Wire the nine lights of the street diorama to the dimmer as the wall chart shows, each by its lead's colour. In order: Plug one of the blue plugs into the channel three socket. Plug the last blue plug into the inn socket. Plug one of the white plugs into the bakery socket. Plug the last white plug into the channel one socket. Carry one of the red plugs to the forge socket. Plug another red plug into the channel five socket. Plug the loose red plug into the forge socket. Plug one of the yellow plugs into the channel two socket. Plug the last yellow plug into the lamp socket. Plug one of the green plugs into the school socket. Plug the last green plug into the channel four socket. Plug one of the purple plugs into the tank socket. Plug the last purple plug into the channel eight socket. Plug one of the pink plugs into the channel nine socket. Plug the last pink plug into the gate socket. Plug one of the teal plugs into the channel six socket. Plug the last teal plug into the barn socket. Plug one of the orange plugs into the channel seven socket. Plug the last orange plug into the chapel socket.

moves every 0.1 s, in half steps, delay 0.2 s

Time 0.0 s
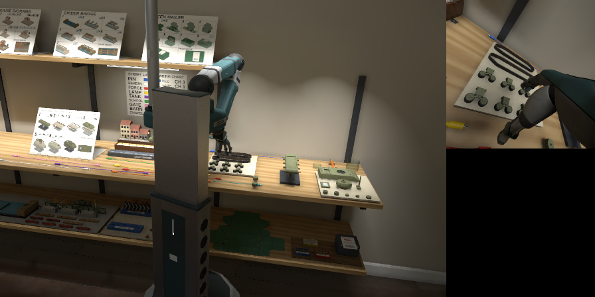C520 R503678698499600500549500587096t515488623i521606624m504606625e513548709

hold
Rm500498500
Ri498500500m500481499
Ri496500500m500456485
Ri495500500m501444462
Ri496500500m502456456
Rm502480467
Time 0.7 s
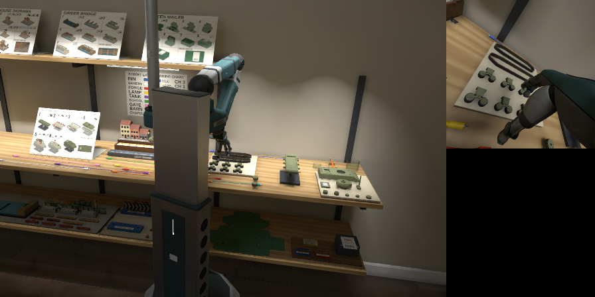C520 R503678698499600500549500587081t515488623i518606624m504564611e513548709

Rm501495485
Rm501498493
Rt500501501i500498501m500500495
R506488511t500511502i500484500m500500496
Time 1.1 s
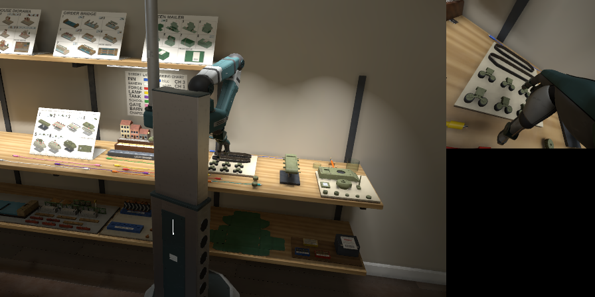C520 R503678698499600500549500587071t515488623i516605624m506544578e513548709

R512472528t500512502
R520452544t500514501
R527436558500498500500i500490487
R532416565i500488484
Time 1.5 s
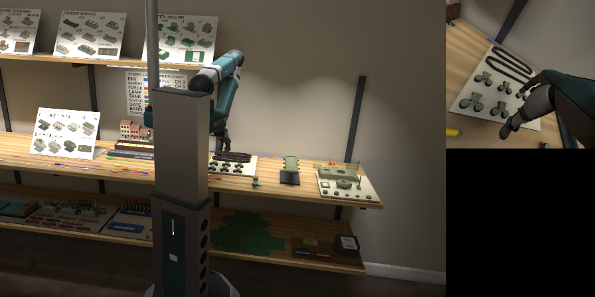C520 R505673704499600501549500587053t515499626i516589624m506544574e511539706

R533400567t500501497i501490485
R529394562t500505494i501491493
R523400551500498500500t500510486i501490498
R520416544t501511484i501492500
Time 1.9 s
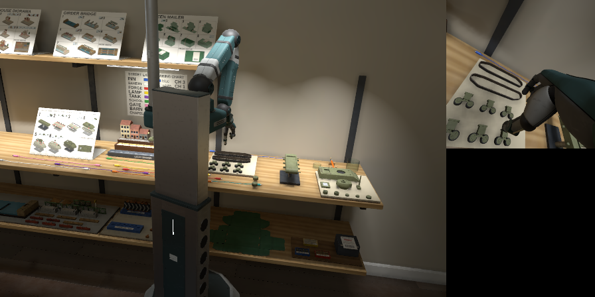C520 R512653718499600501548500588040t516505623i516576608m506544574e503512692

R518436538t501510487i501495500
R511460526t501509493i501497500
R506484511t501509498
Rt500504499i500498499
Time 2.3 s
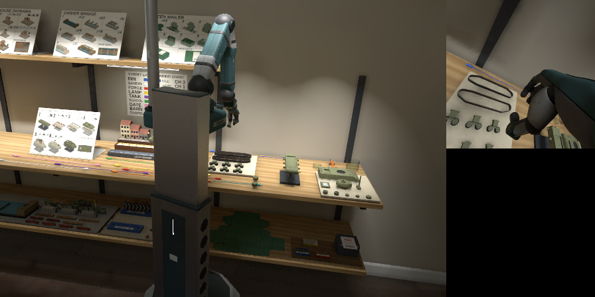C520 R515638725499600500547500588020t517520607i518567608m506544574e497500681

Rt500505498i501492497m500500498
R500500500t500503500i499499500m500499500
R500502500t501503500m500500501
R500512500t500501500i499501501m500500501e500512500
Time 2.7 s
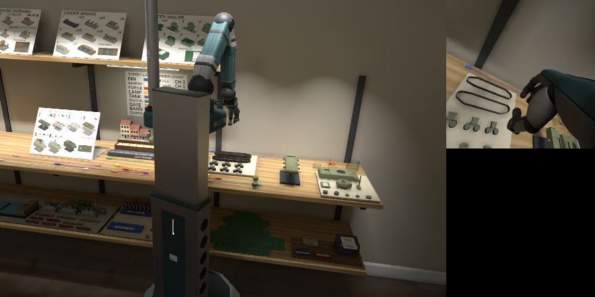C520 R516638726500600500547500588012t517525606i518562606m506544573e496500681

R500526500t501502500i500502500e499526498
R500540500t500501500i500501500e500540500
R500550500e503548508
R500552500e505550509
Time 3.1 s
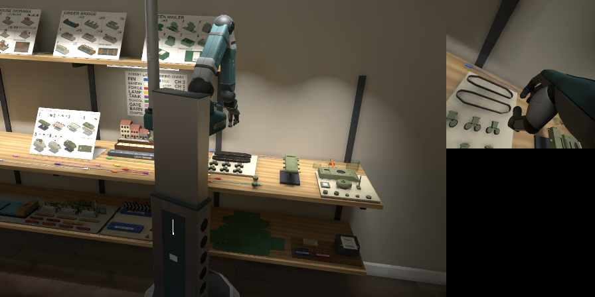C520 R516645726500600501547500588012t518528606i518566607m506544574e497505681

R500546500e501546504
R500542500e499542498
R500542500e499542498
R500544500e500544500
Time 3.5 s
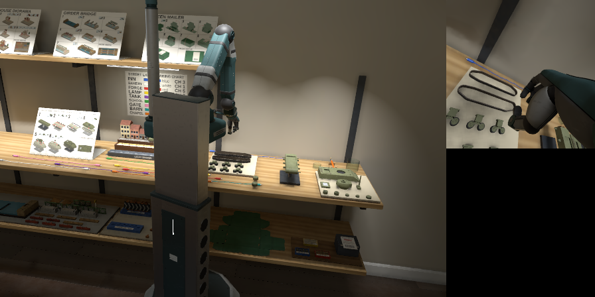C520 R516654726499600501547500588012t517528606i518566607m506544574e497515682

R500544500e500544500
R500542500e500542500
R500540500e499540498
R500536500e498538494
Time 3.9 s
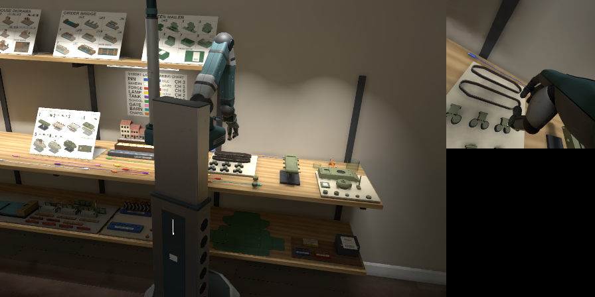C520 R516663726499600501547500588012t517528606i518566607m506544574e497525682

R500528500e493530488
R499514498e495516491
hold
hold
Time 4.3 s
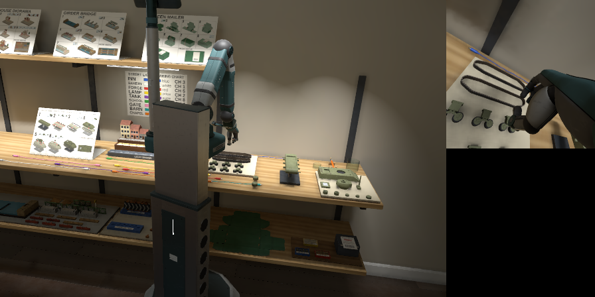C520 R515669726499600501547500588012t517528606i518566607m506544574e496531680

hold
hold
hold
B499500497
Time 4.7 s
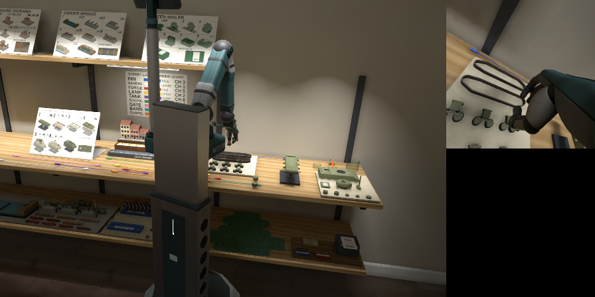C520 R515669726499600501547500588012t517528606i518566607m506544574e496531681

B498500491
B496500482
B494500473
R502500499 B492500465
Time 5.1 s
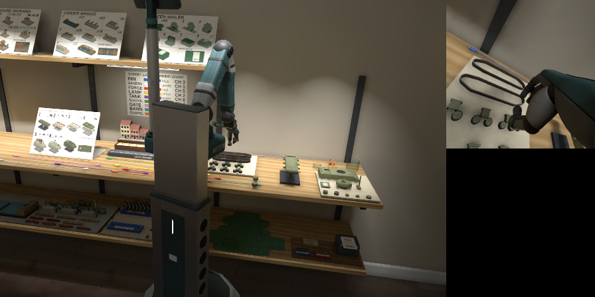C520 R518669724500600501549500587012t517528606i518566607m506544574e497531679

B490500458
B488501450
R502500499 B487501443
B486501437
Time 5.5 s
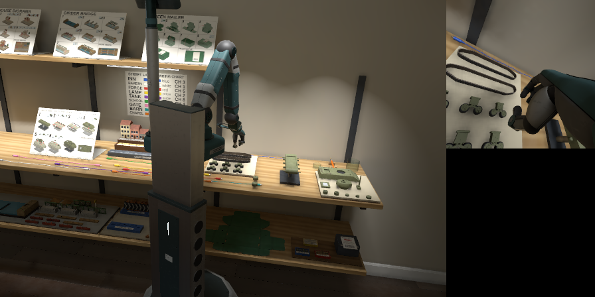C520 R529669711500600501561500579012t517528606i518566607m506544574e502531671

B484501432
B483501427
B482501424
B482501420
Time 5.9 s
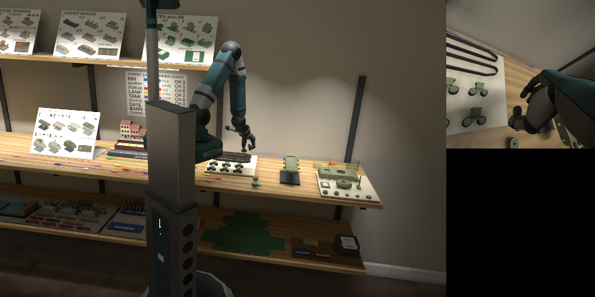C520 R540669693500600501574500567012t517528606i518566607m506544574e507531658

B481502417
B481502416
R500500497 B480502416
B480502417
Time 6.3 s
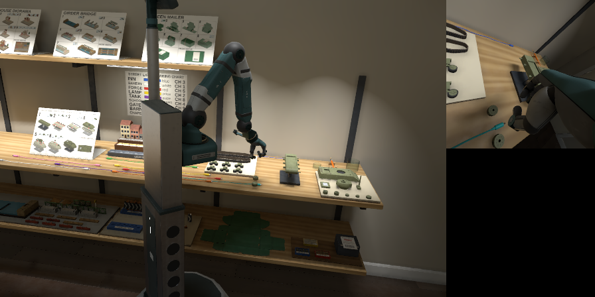C520 R551669663500600501590500544012t517528606i518566607m506544574e509531640

B481502418
B482502420
B482502423
B483501428
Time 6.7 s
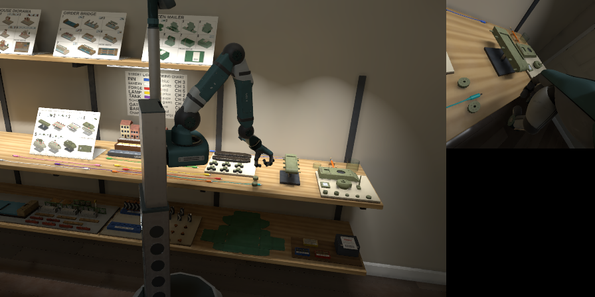C520 R554669638500600501597500524012t517528606i518566607m506544574e507531622

R500500500 B484501432
B485501436
B487501442
B489501449
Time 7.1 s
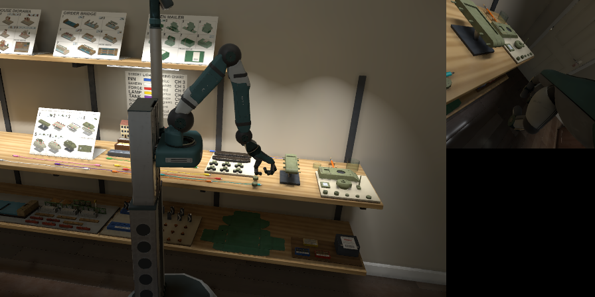C520 R551669614500600501600500503012t517528606i518566607m506544574e502531608

R500500500 B490501457
B491501464
B494501473
R500500500 B496501481
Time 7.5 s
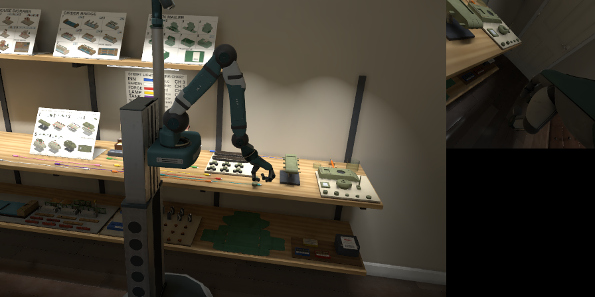C520 R546669599500600501599500490012t517528606i518566607m506544574e498531600

B498501489
R500500502 B502501496
B511501499
B523501499
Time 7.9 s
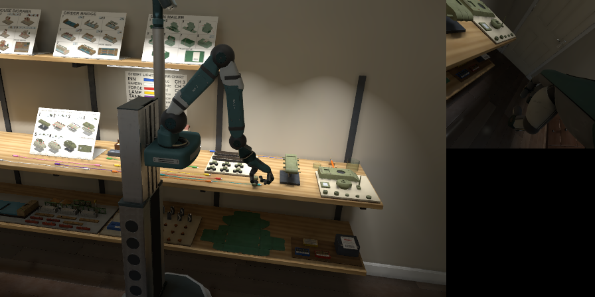C520 R545669595500600501599500486012t517528606i518566607m506544574e496531598

B536500496
B547500494
B555500495
B561500496
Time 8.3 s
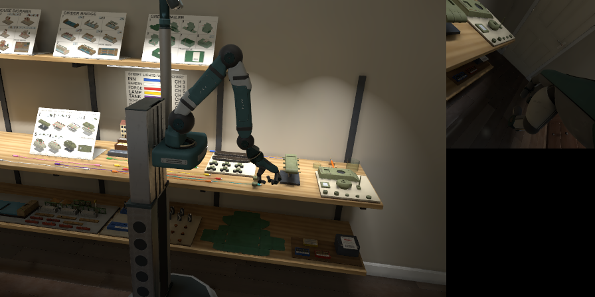C520 R559669594501600501599500487012t517528606i518566607m506544574e510531596

B564499496
B564499496
B561499497
B556499498
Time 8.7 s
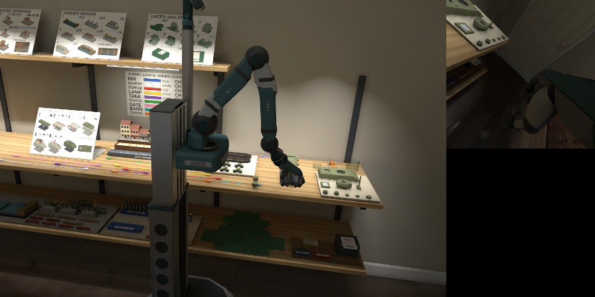C520 R585670589500600501599500486012t517528606i518566607m506544574e536531591

B547499499
B536500500
B523500501
B511500500
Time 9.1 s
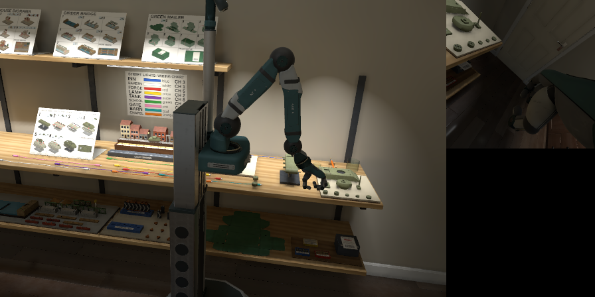C520 R606670585500600501599500486012t517528606i518566607m506544574e557531588

hold
hold
hold
hold
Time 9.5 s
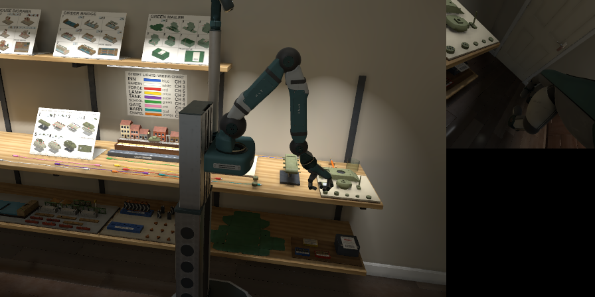C520 R608669585500600501599500486012t517528606i518566607m506544574e559531587

hold
hold
B500500500 E501500
E514500
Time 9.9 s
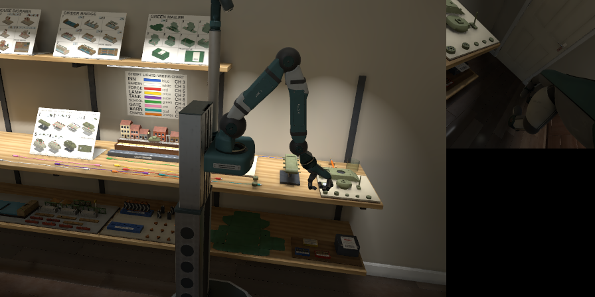C520 R608669585500600501599500486012t517528606i518566607m506544574e559531587

E538499
E571499
E604498
E629498
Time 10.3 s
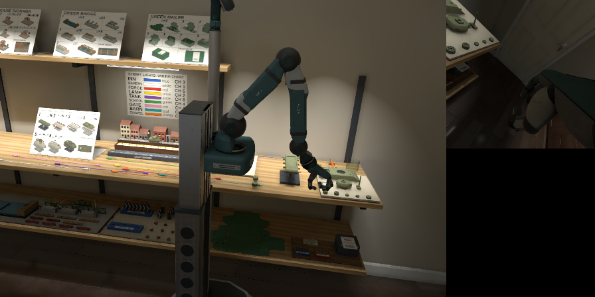C520 R608669585500600501599500486012t517528606i518566607m506544574e559531587

E645498
E649498
E642498
E622498
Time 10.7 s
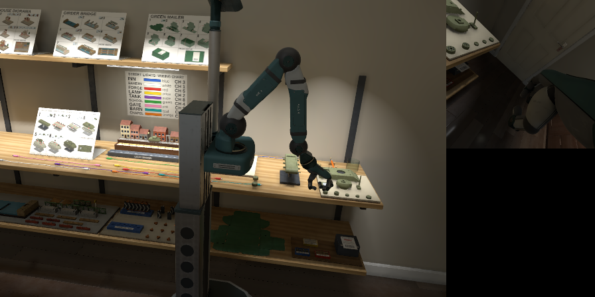C520 R608669585500600501599500486012t517528606i518566607m506544574e559531587

E593499
E557499
hold
hold
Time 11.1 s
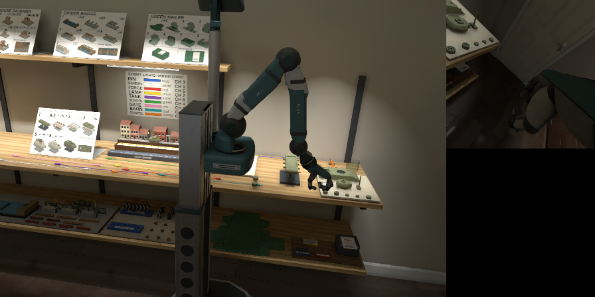C520 R608669585500600501599500486012t517528606i518566607m506544574e559531587

hold
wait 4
Rt500498503i499504505m500500503
Rt501489513i498515515m499504520
Rt501477518i500528518m498525543
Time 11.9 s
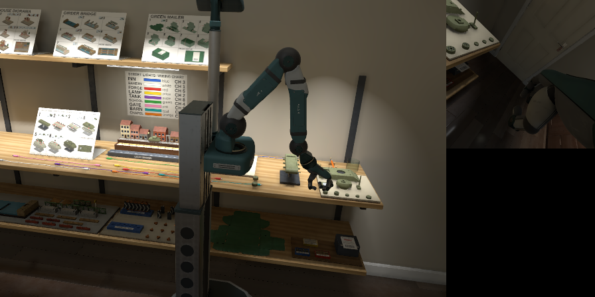C520 R608669585500600501599500486012t517528606i518566608m506544574e559531587

Rt501468514i502533511m498549546
Rt500470505i502523502m498558531
Rt498481500i505512499m500536512
Rt497491499m500520501
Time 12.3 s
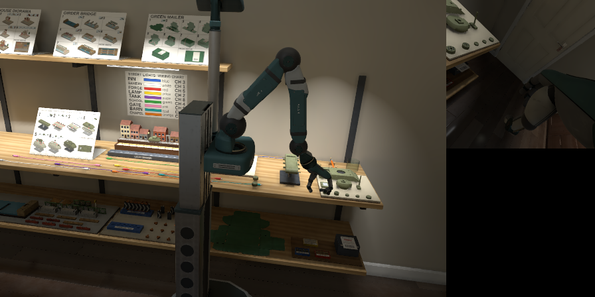C520 R608669585500600501599500486070t519501625i517599626m504574621e559531587

Rt497497499i503503499m501508499
Rm500506499
hold
hold
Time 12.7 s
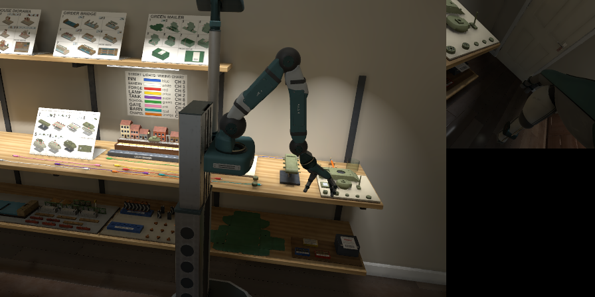C520 R608669585500600501599500486096t516488623i521605624m504604626e559531587

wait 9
B502500500
B508500500
B517500500
B526500500
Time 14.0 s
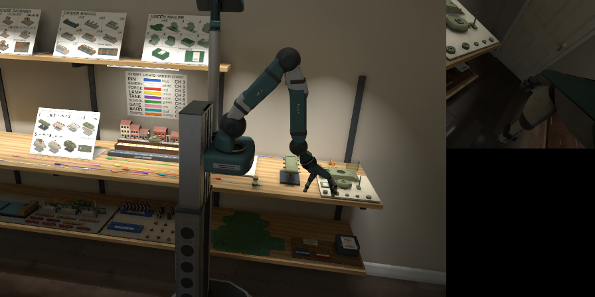C520 R608669585500600501599500486096t515488623i521606624m504606625e561531587

B534500500
B542500500
B549500500
B554500500
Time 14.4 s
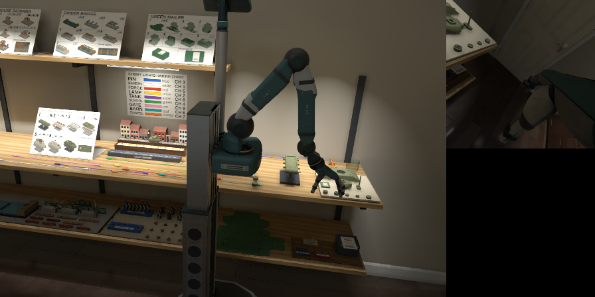C520 R620669583500600501599500486096t515488623i521606624m504606625e574531585

B560500500
B565500500
B568500501
B570500501
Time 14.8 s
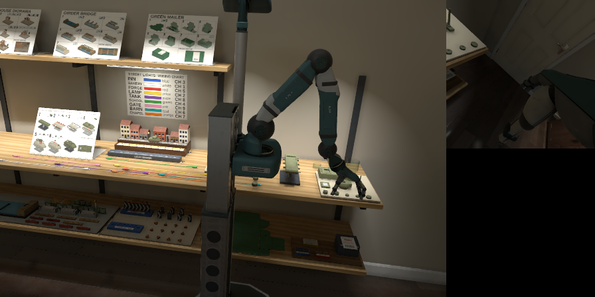C520 R644669579500600501599500486096t515488623i521606624m504606625e599531581

B571500501
B572500501
B571500501
B569500501
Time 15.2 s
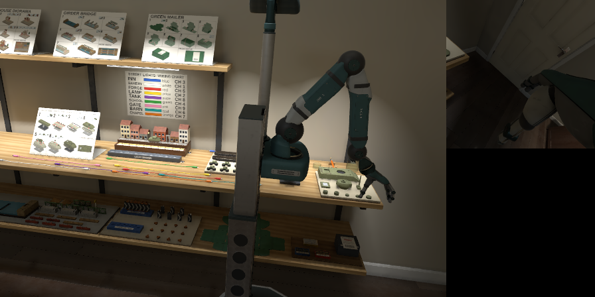C520 R674669575500600501599500486096t515488623i521606624m504606625e629531576

B566500501
B562500501
B557500501
B551500501
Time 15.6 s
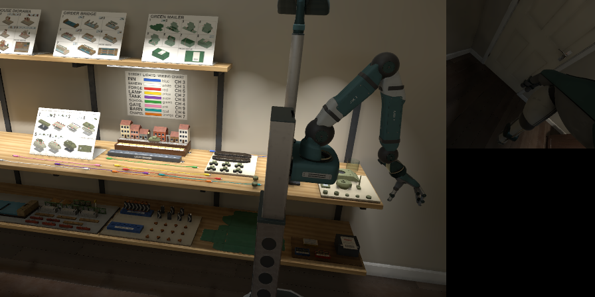C520 R703669570500600501599500487096t515488623i521606624m504606625e657531572

B544500501
B537500500
B530500500
B522500500
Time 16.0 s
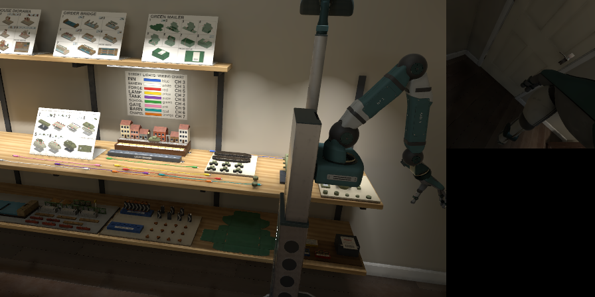C520 R724670567500600501599500487096t515488623i521606624m504606625e676531569

B513500500
hold
hold
B500500500
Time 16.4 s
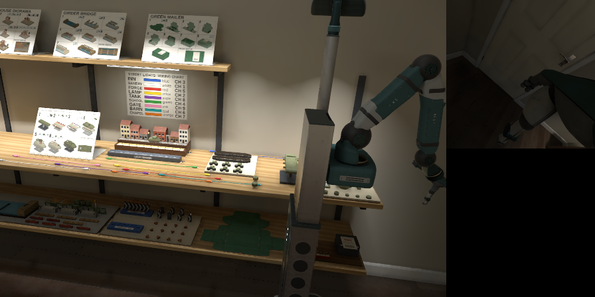C520 R732670566500600501599500487096t515488623i521606624m504606625e683531568

hold
hold
hold
hold
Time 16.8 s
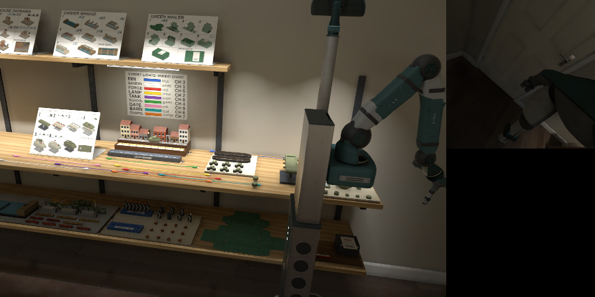C520 R732670566500600501599500487096t515488623i521606624m504606625e683531568

hold
hold
hold
R500500523500492500500t500515502i500486502m500491500
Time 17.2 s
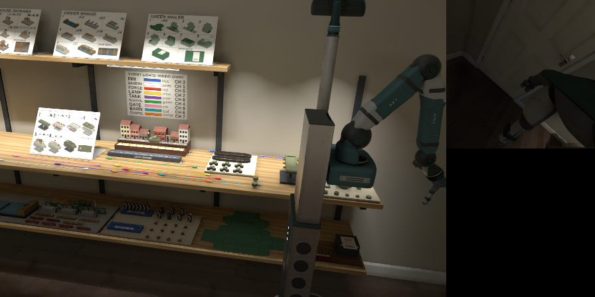C520 R732669566500600501599500487096t515488623i521606624m504606625e683531568

R501502549498484501500t500517502i500483502m500488500
R499504575497476499500t500515501i500485501m500488500
R495504594497470499500t500510500i500490500m500488500
R489504611497464499500t500510500i500491500m500488500
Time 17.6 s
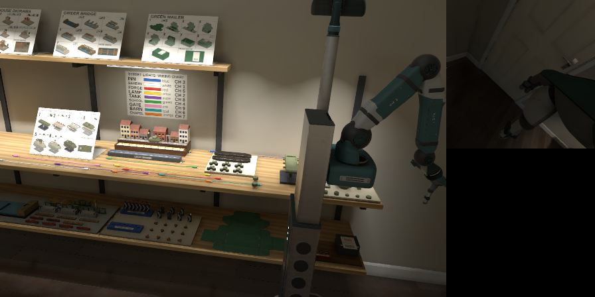C520 R732670573500600500600500495078t515501625i521592626m504597625e684531573

R481506625497458499500t500505500i500497500m500488500
R471506631496456500500t500504500i500497500m500495500
R462506630497456499500t500503500i500497500m500496500
R455506630497456499500i500498500m500499500
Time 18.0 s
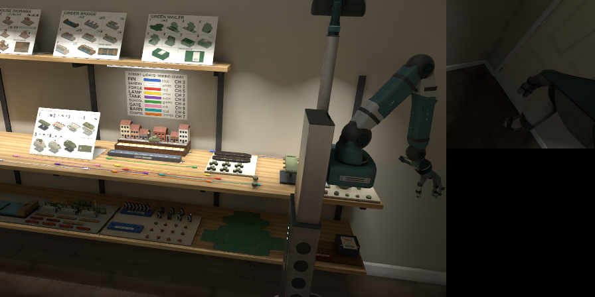C520 R729671596502600497597499522058t515510625i521584626m504583625e683532586

R451506630497456499500t501514498i500491499m500495499
R450506632497456499500t500504499i500497499m500498499
R452506632499458498500t501514498i500490499m500494499
R452504632499460498500t499493500i500503500m500501500
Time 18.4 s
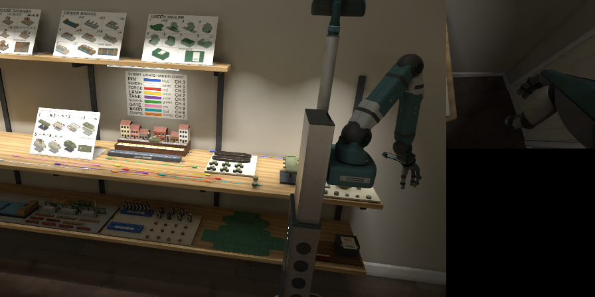C520 R720672621504600495585500552046t516518624i521578625m504580625e680533600

R453504631499462498500t499493501m500502501
R452504632499462498500
R451504630499464498500
R449504631499466498500i500501500
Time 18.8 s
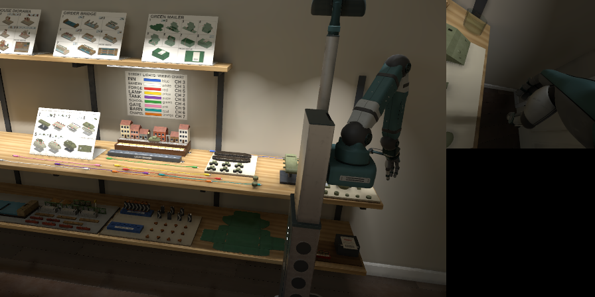C520 R711673651507600494564500577050t515514624i521579625m504580625e674536613

R448504629499468498500
R445504626499470498500
R442502625501472497500
R439502621501472497500
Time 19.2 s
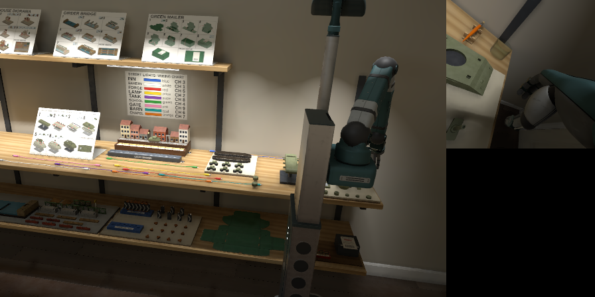C520 R702674674510599495546500589052t515513625i521580625m504580626e668540625

R435504621499474498500
R431504618500476500500
R427502613501476497500
R422502609501476497500
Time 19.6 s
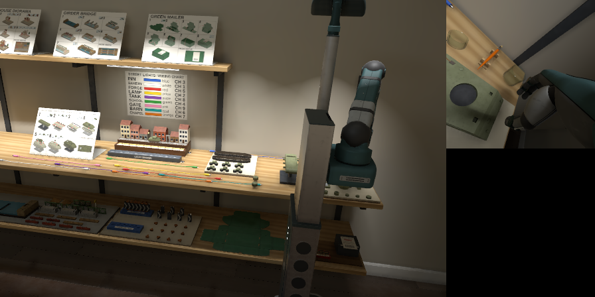C520 R691675699512599496528500596052t515513625i521580625m504580626e660546635

R418502606501476497500
R412504602501476497500
R408504597501478497500
R404504592502478499500
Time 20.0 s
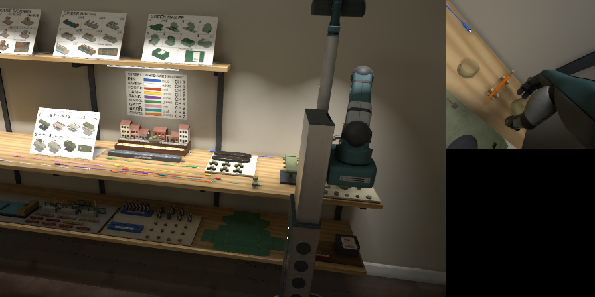C520 R675676722514599498510500600052t515513625i521580625m504580626e652554644

R401504589502478499500
R397506584501478497500
R393508579501478497500
R391510573502480499500
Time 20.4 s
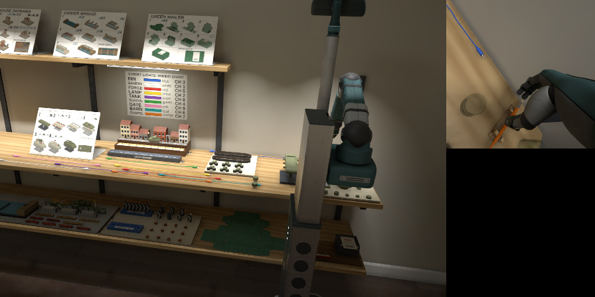C520 R655677741516599501493500600052t515513625i521580625m504580626e643564651

R393514566502482499500
R407522553502484499500
R426532537502488499500
R458540520502492499500
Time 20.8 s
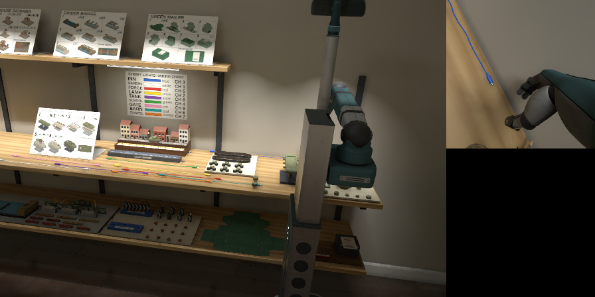C520 R633680757517599503479501598052t515513625i521580625m504580626e633577657

R486542508
R497528503
Rm500503500
R501502502
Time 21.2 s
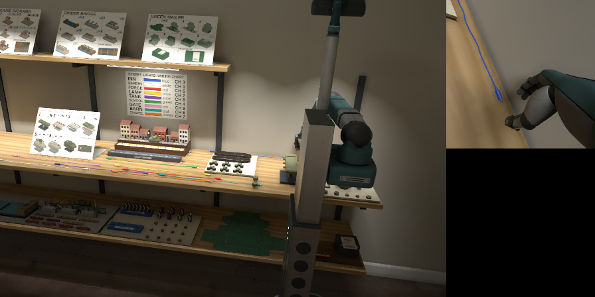C520 R626688760517598505474500597051t515513625i521580625m504578626e630585658

Rm500504499
R499502503
R486510503498498501500m500504499
R472522506498496501500m500505500
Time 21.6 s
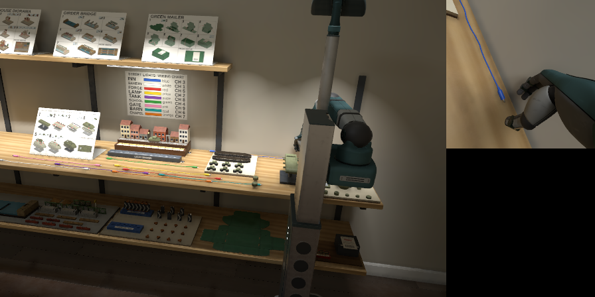C520 R626689760517598505474499597051t515513625i521580625m504578625e630586658

R472542504498496501500
R480554503m499505501
R490550502500498500500
R496536501
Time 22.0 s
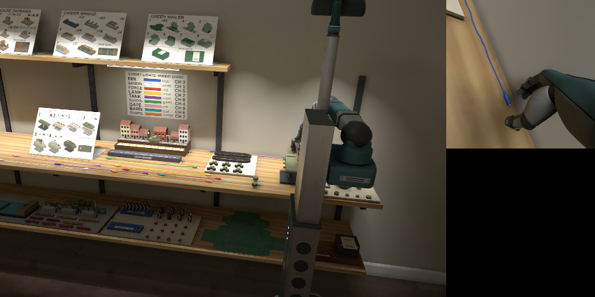C520 R620695760517598505472500596052t515513625i521580625m504581625e628593659

R501520502
Rm500501500
Rt500506500i500494501m500495500
Rt500512500i500488501m500488500
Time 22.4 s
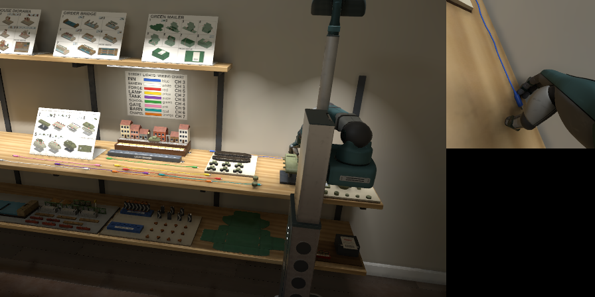C520 R619701761517598506471499596053t515513625i521580625m504582626e627598660

Rt500512500i500488500m500488500
Rt500511500m500487500
Rt500504500i500492499m500494500
Rt500504500m500495500
